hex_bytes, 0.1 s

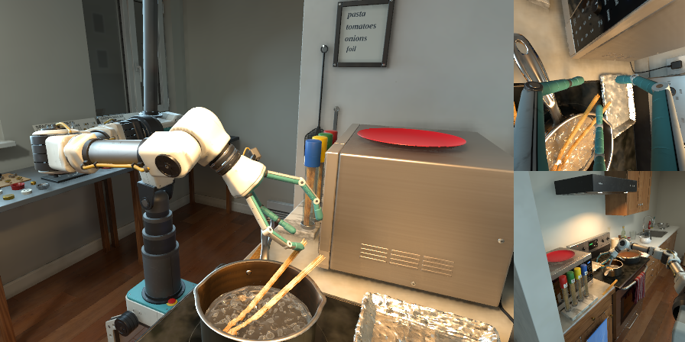R 99 309 608, 72 69 4, 42 -40 -81, 70, tips 0 -41 198, 37 21 199, -36 21 198. Base. Camera 1384, 0 29 96, 100 -2 0

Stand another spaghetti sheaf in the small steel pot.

85179473B8687A37AA931800800800800800800800800800800800800
